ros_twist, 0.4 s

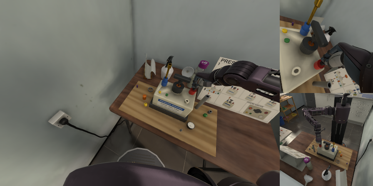R 482 -238 220, 1 0 -100, 96 26 1, 0, tips 14 42 102, 21 44 106, 5 38 103, -9 36 47, -18 35 43. Base. Camera 120 9 603, 59 7 -80, 12 -99 0

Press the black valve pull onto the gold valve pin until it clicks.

twist: {linear: {x: 0.008, y: -0.014, z: 0.002}, angular: {x: 0.00, y: 0.00, z: 0.00}}
gripper: {position: 0.000}
thumb: {thumb_x: 0.000, thumb_y: 0.000, thumb_z: 0.000}
index: {index_x: 0.000, index_y: 0.000, index_z: 0.000}
middle: {middle_x: 0.000, middle_y: 0.000, middle_z: 0.000}
ring: {ring_x: 0.000, ring_y: 0.000, ring_z: 0.000}
little: {little_x: 0.000, little_y: 0.000, little_z: 0.000}
cmd_vel: {linear: {x: 0.000, y: 0.000}, angular: {z: 0.002}}
